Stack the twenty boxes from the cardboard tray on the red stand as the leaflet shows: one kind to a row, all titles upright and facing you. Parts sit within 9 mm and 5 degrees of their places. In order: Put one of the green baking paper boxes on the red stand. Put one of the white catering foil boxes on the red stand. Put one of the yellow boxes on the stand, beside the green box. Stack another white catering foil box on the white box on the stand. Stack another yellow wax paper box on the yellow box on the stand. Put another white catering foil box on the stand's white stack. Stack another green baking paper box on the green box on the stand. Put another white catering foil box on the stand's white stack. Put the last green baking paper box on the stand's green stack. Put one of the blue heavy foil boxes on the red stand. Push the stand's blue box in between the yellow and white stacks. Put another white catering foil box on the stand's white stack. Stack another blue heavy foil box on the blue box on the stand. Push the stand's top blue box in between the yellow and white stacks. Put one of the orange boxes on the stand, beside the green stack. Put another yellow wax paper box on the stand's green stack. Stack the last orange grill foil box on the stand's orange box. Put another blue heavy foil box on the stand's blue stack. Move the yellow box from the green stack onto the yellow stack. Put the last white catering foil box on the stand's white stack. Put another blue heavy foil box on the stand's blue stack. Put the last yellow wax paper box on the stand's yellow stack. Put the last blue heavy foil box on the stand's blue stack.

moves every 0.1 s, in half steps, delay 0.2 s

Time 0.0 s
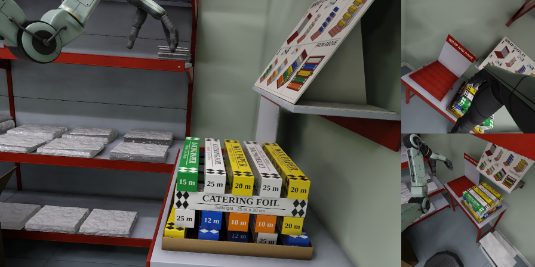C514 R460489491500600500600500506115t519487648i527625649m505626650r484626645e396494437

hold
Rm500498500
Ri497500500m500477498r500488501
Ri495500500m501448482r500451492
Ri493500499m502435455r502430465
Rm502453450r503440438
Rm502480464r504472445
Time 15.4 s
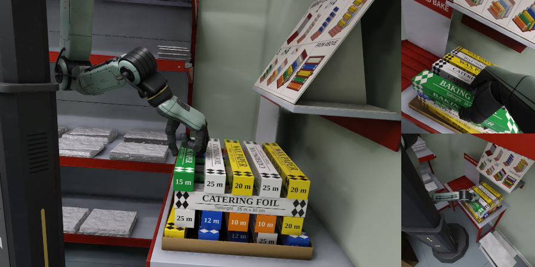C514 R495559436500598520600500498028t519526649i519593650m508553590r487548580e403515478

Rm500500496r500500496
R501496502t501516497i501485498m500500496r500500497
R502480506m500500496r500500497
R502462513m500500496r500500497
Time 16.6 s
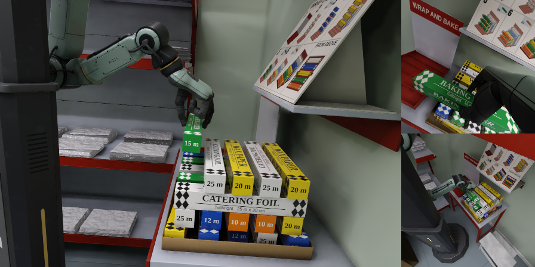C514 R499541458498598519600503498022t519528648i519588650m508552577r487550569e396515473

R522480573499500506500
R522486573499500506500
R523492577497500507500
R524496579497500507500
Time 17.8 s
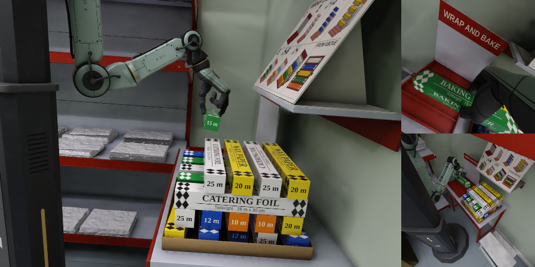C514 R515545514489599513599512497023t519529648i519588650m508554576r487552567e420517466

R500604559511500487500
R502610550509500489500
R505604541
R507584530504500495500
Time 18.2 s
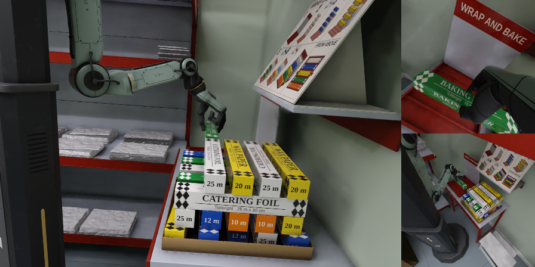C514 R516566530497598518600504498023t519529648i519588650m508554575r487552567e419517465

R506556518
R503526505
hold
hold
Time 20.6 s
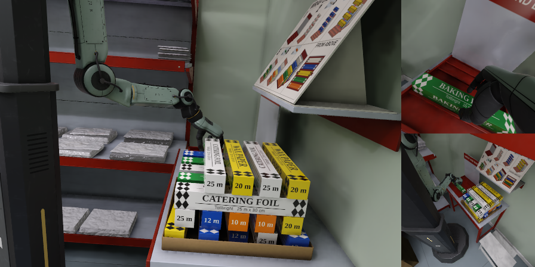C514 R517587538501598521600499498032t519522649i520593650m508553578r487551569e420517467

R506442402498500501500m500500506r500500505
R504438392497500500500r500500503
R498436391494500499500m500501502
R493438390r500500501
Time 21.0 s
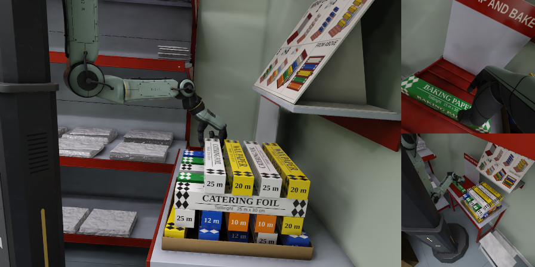C514 R519575520501598521600499498034t519519649i520593650m508552588r487549578e411517461

R490438389493502500500m500500501r500500501
R485440390492502499500
R483440390490500500500
R481444388489500498500
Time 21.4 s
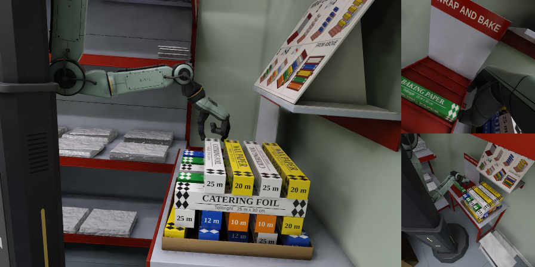C514 R517561496502598517600499498034t519519649i520593650m508552589r487549580e401516461

R483450387487500495500
R489466385484502494500
R496482385483502493500
R501500388485502493500
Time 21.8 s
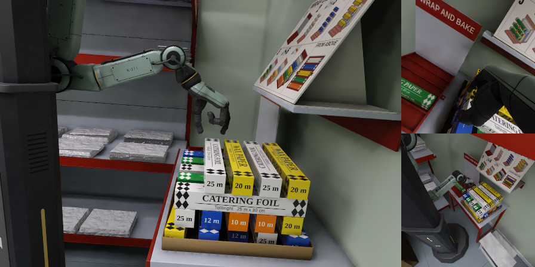C514 R513551474504599511600496498034t519519649i520593650m508552590r487549580e397515465

R503510394489502495500
R502512403492500496500
R499510412
R495508435
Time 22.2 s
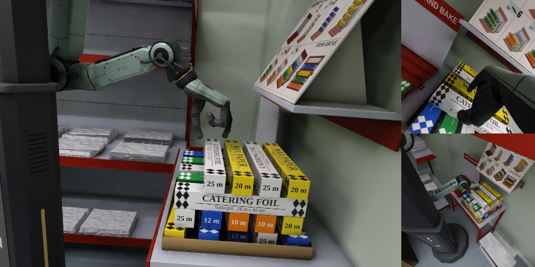C514 R513549447510599502599490498034t519519649i520593650m508552590r487549580e400515472

R497504468
hold
hold
hold
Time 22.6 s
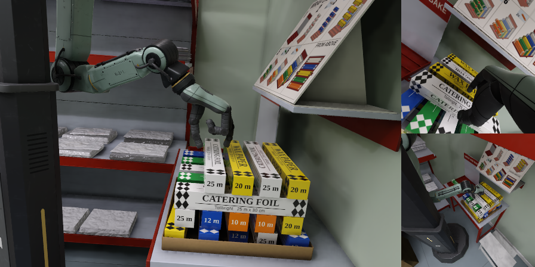C514 R513551435511599501599489499034t519519649i520593650m508552590r487549580e404516472

hold
R502520499i500499500
R500538500498502501500
R496534501
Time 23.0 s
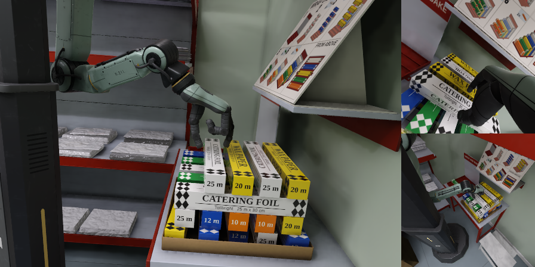C514 R513551436511599500599489498034t519519649i520593650m508552590r487549580e403516472

R491522501
R488516501
R488516501
R491510501
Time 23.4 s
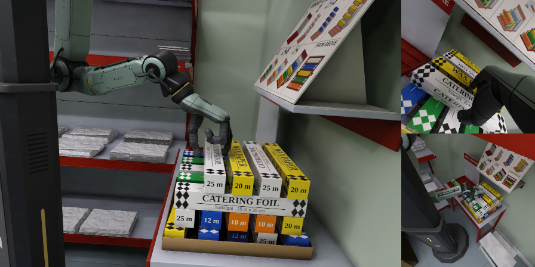C514 R512558436510599499599490498035t519519649i520594650m508552590r487549580e401515473

Ri499497500
hold
R499500498
Rt500502500i500498500
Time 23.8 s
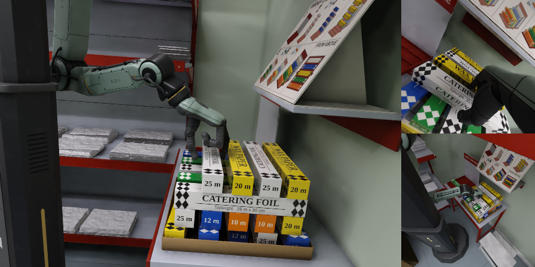C514 R510560436510599499599490498034t519519649i519594650m508552590r487549580e400515474

R504500499t500505500i501499500
R510500500
Rt500504500
R504498499t500504500
hold
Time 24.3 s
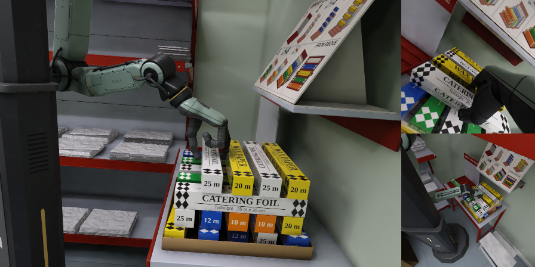C514 R512560436510600499599490498029t520524649i520593650m508552590r487549580e401516473

Rt500499500i500501500
R500500500t500503499i500495499m500500499r500500499
Rt501509498i501489498m500500497r500500497
Rt501515497i502484498m500500496r500500496
R501496502t501515497i502486498m500500496
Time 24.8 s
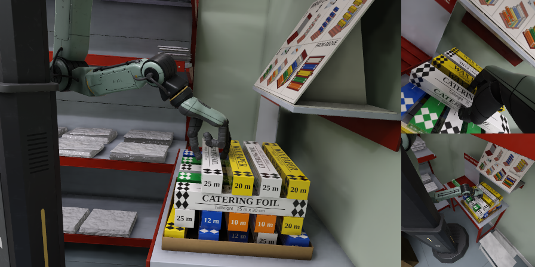C514 R512560436510599499599490498027t520525648i520590650m508552589r487549579e401516473

R500482507t501516497i501486498m500500496r500500497
R502464516t501516497m500500496r500500497
R504452546t501517497i501486497m500500496r500500497
R507448579i502485497m500500496r500501497
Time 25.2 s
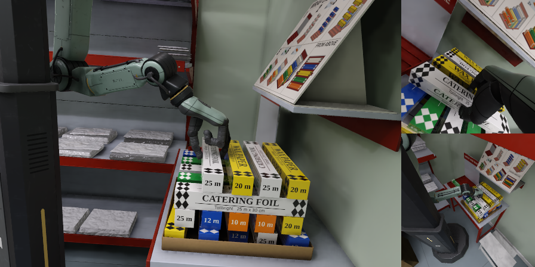C514 R512558436510599499599490498023t520527648i520587650m508552584r487549575e401516473

R511452591m500500496r500501497
R513458587500500503500
R516464584m500501497r500501497
R519470582500498503500
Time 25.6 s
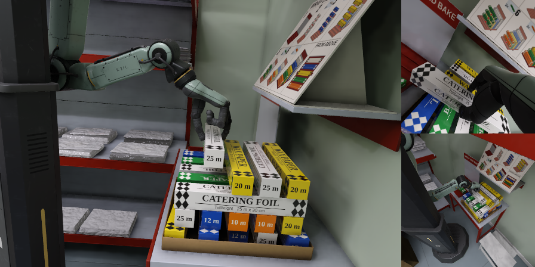C514 R514547453510600499600490497023t520528649i520587650m508552579r487550571e397515468

R520474584501498504500
R524478586498500504500m500501499r500501498
R531484588497500502500
R537490594497498502500
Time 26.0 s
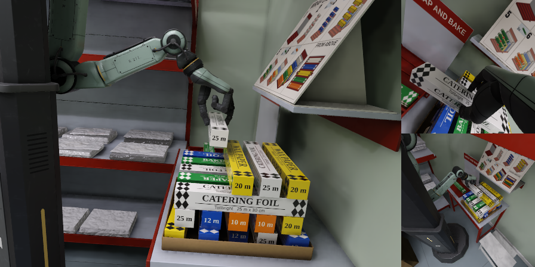C514 R518541472507600497600493498023t520528649i520587650m508553576r487551569e405516463

R548496601496498498500
R557506607497498492500
R561518606499498488500
R564528604500498483500
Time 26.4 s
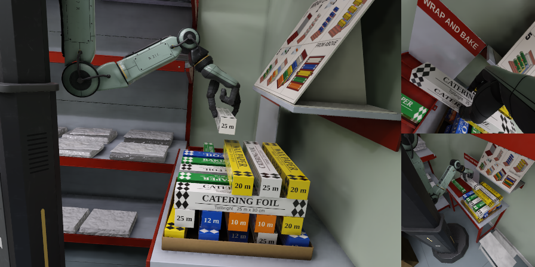C514 R527540493507599493600493498024t520528649i520587650m508554576r487551567e420517465

R566540596504498478500
R564552587505498477500
R559564576507498475500
R552572569508498477500
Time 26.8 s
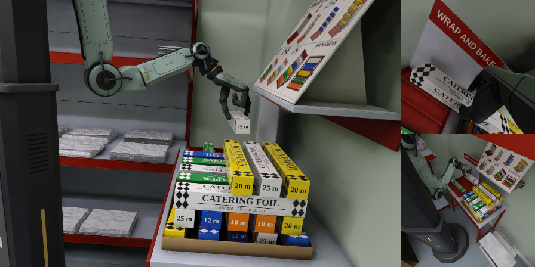C514 R542547515520598493598480499024t520528649i520587650m508554576r487551567e430516472

R542580559506498481500
R535582546506498484500
R527584535505500489500
R521584526504500492500
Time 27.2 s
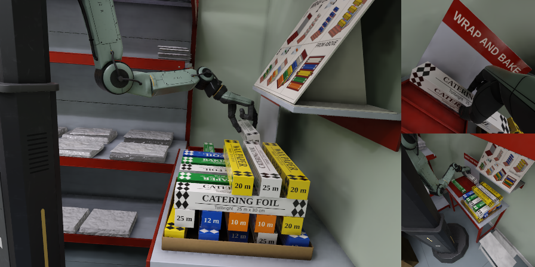C514 R553564531534594496594466499024t520528649i520587650m508554576r487551567e437514478

R515578521
R508568514
R503542505502500499500
R499516498
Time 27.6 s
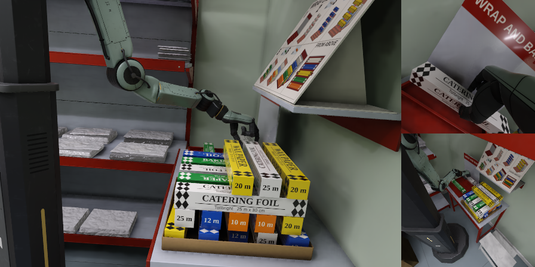C514 R558581537538592498592462498024t520528649i520587650m508554576r487551567e444511485

hold
hold
hold
hold
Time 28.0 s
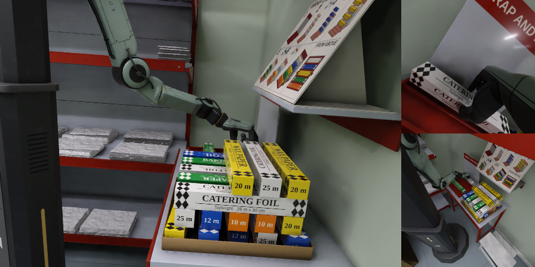C514 R558585538539592499592461498024t520528649i520587650m508554576r487551567e445511486

R502498499
R502498499
R502498499
hold
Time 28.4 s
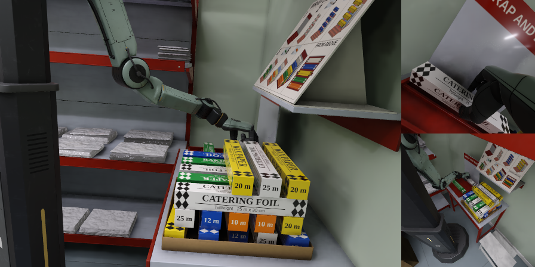C514 R558585537539592499592461498024t520528649i520587650m508554576r487551567e445511485

hold
R507504503
R513512505498500501500
R511518505
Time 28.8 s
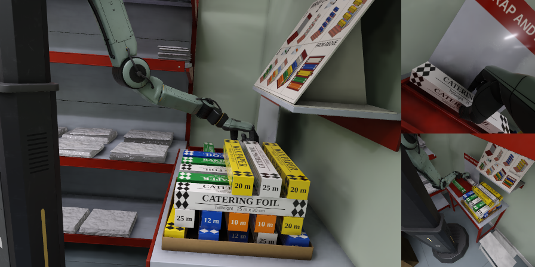C514 R559585537539592499592461498024t520528649i520587650m508554576r487551567e445511486

R504522502
R500520500
R498514501
R497508500
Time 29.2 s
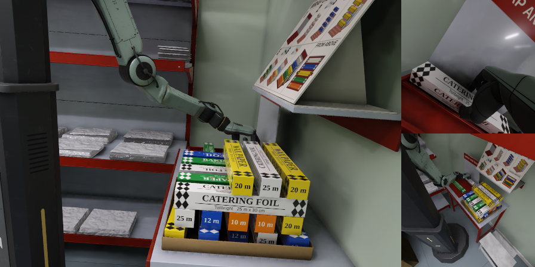C514 R561591538538592498592462498024t520528649i520587650m508554576r487551567e450509489

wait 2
R500500500t500512497i501489498
Rt500504499i500496499
R500500500t500499500i500501500
hold
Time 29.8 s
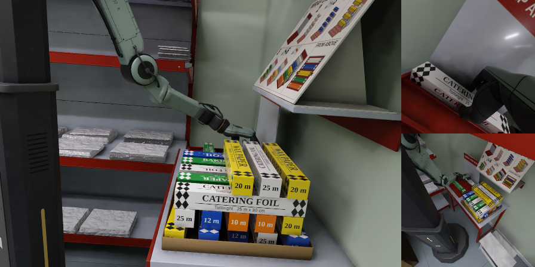C514 R560592538538592498592462498024t519527649i520587650m508554576r487551567e451508490

Rt500499500i500501500
hold
R500490500t500497500i500502500
R500480500t500493500i500505500m500499504r500499504
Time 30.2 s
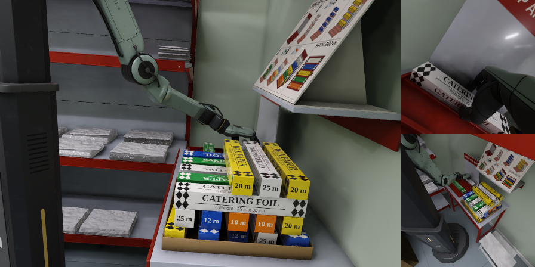C514 R560592538538592498592462498027t519526649i519590650m508554576r487551567e451508490

R500470500t500494500i500505500m500498508r500498506
R499466496i500503500m500498509r500499506
R492468479i500499500m500499508r500499507
R485470459i500498500m500500506r500499506
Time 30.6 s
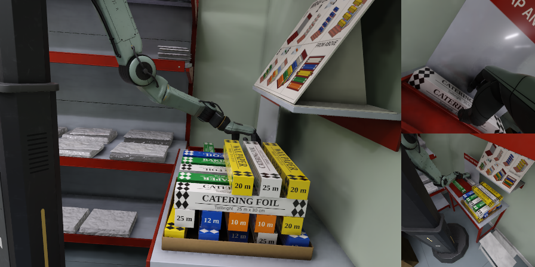C514 R561588538538592498592462498034t519521649i519594650m508553580r487550570e449509488

R479468436r500499505
R475462420
R468454410501500502500
R465446407m500500501r500500501
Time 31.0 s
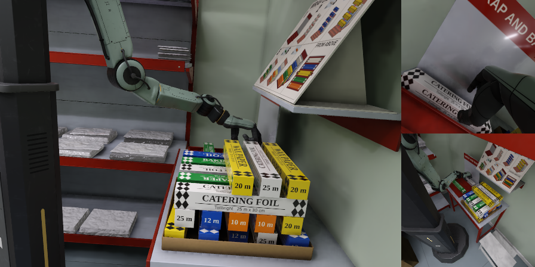C514 R557580527538593498593462498034t519519649i519593650m508552589r487549579e437515477

R466442404502500503500
R465438402502500503500
R465436402501500504500
R463436404500500507500
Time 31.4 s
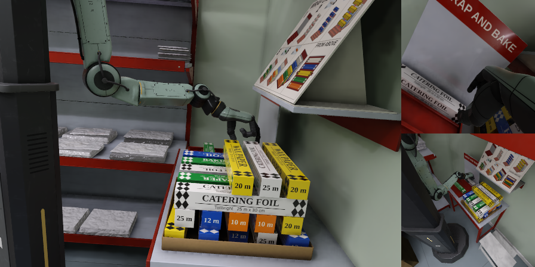C514 R550569509536593500593464498034t519519649i519593650m508552589r487549580e425517468

R463438401500502510500
R462442399499502513500
R461452397498500518500
R460464393498500521500
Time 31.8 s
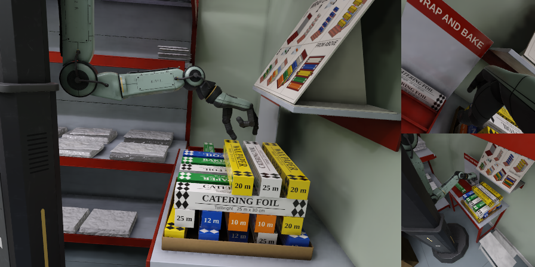C514 R542555488532595501595468498034t519519649i519593650m508552590r487549580e412517463

R465480390499500526500
R469498387497500530500
R479514385497502527500
R486524384499502523500
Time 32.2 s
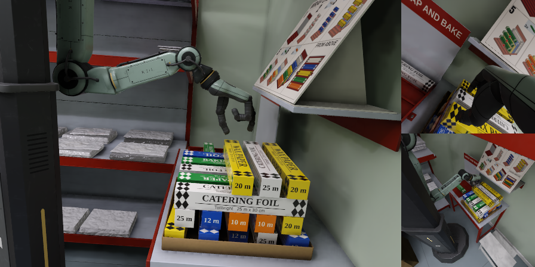C514 R532547462515599501599485499034t519519649i519593650m508552590r487549580e412517465

R492522400499500516500
R500514421499500508500
R502506454498502504500
R498502484
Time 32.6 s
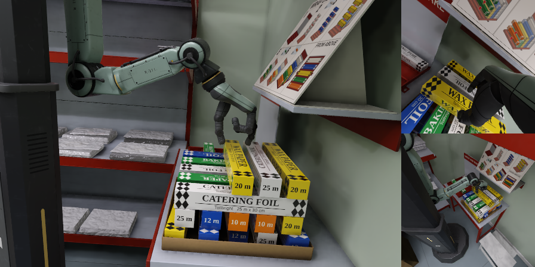C514 R529550441502600501600498499034t519519649i519593650m508552590r487549580e419517464

hold
hold
R500518500t500501500i500499500
R500534500498502501500t500503500i500497500m500500499
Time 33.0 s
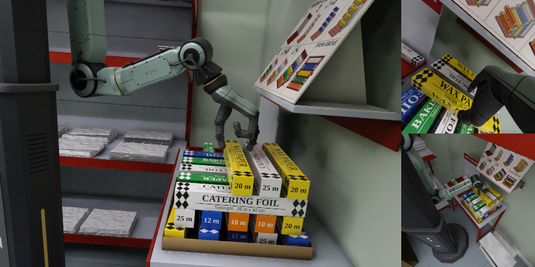C514 R529551435500600501600500499034t519519649i519593650m508552590r487549580e422517462

R493530500t500501500i500499500m500501500
R488518501
R484514502t500499500
R486514500
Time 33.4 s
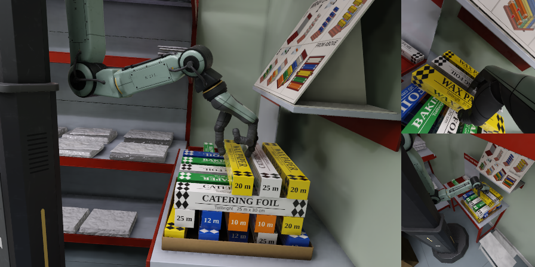C514 R528557435500600500600500498032t520521649i519593650m508552589r487549580e419517463

R490508500
Ri500498500
R500500500
Ri500497500
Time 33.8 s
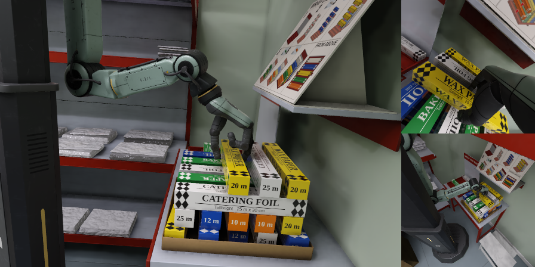C514 R526559435500600500600500498034t520520649i519594650m508553590r487549580e417517464

Rt500501500i500499500
R504500499t500505500i500501500
R510500500
hold
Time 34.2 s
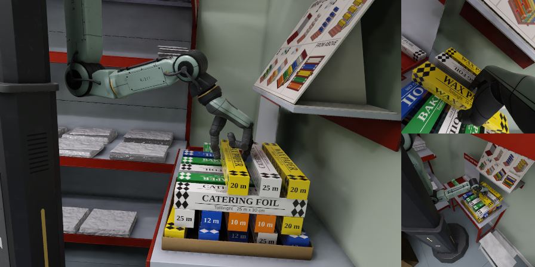C514 R526559435500600500600500498033t520520649i519593650m508553590r487549580e418517464

Rt500504500
hold
Rt500499500i500498500
Rt500504499i501493499m500499498r500500499
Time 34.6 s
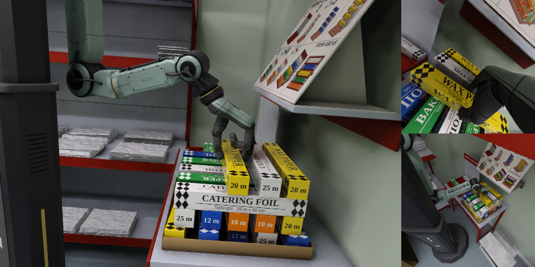C514 R527559435500600500600500498029t520525649i519593650m508553590r487549580e418517464

Rt501510498i502487499m500499496r500500496
Rt501516497i502484498
R501496502t501515497m500500496r500500496
R501484504t501516497i501486498m500500496r500500497
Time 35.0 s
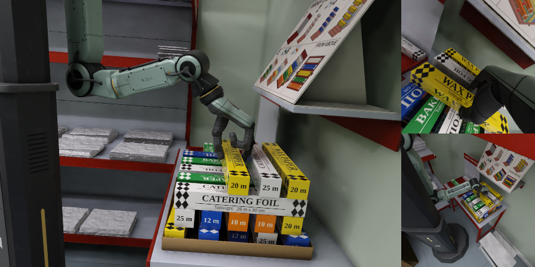C514 R527559435500600500600500498024t520527648i520588649m508552587r487549577e418517464

R502472516t501516497i502485497m500500496r500500497
R500472552498500501500m500500496r500500497
R500478586500500503500i502484497m500500496r500501497
R502484606500500507500
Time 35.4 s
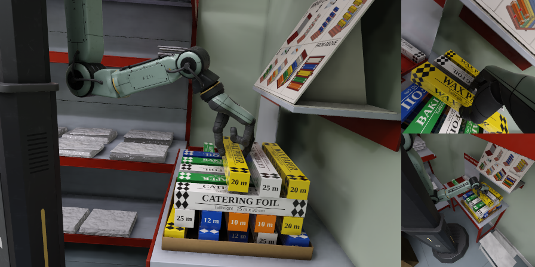C514 R527556437500600500600500498022t520528648i520588650m508552583r487549574e419517464

R504486613500500510500m500500497r500501497
R507486613499498516500
R510490611500498520500m500501498r500501497
R513492614500500520500
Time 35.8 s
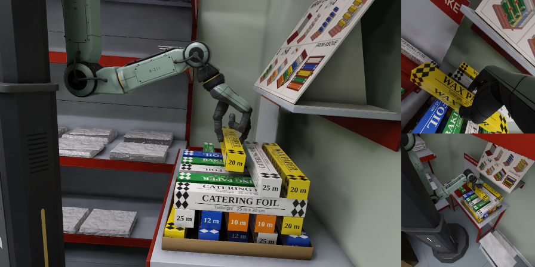C514 R527552462494600498600506497022t520528648i520587650m508552578r487550570e420517464

R514496620498500518500
R515504627499500516500
R515510627499500513500
R514518623501500509500
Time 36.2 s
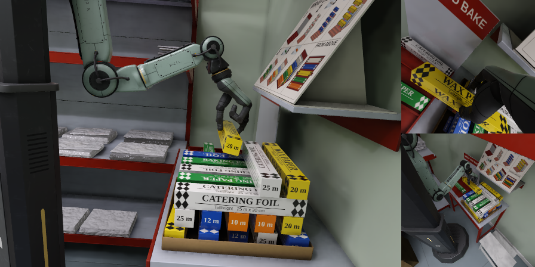C514 R529551484481598496598519497023t520528648i520588650m508553576r487551568e430516467

R513530621505500504500
R513544614
R512560607506500498500
R513576594
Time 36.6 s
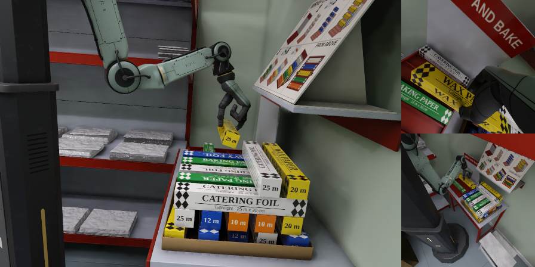C514 R532557515474596496597526497023t520528648i520588650m508553576r487551567e443513478

R514592578505500497500
R512594555505500497500
R509584530505500497500
R507558513
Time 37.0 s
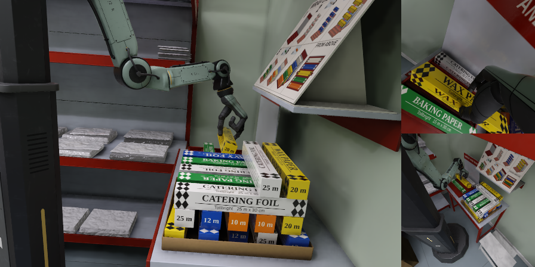C514 R535575535474597498597526497023t520528648i520588650m508553576r487551567e449510485

R502526503
hold
R500498497
hold
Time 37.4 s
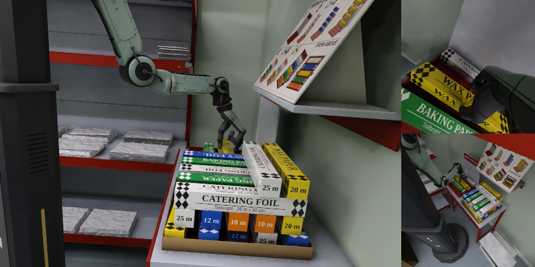C514 R536585538475597499597525498023t520528648i520588650m508553576r487551567e450509487

hold
R497514500502500499500
R496528501
R496528501
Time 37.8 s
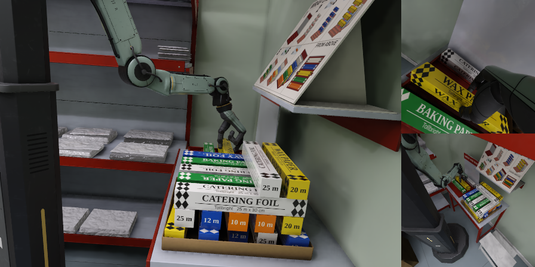C514 R536585538476597500597524498023t520528648i520588650m508553576r487551567e450509486

R500518500
R500510500500500497500
R500502500
hold
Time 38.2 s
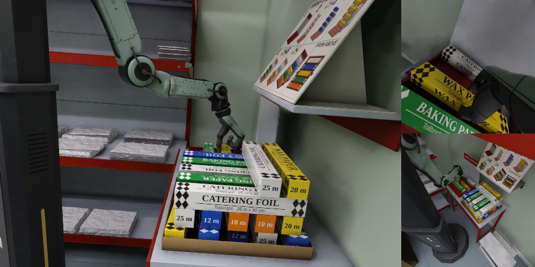C514 R535590538476597500597524498023t520528648i520588650m508553576r487551567e450509486

hold
hold
hold
R500500500t501508499i501492499
R500502500t499500500i500499500
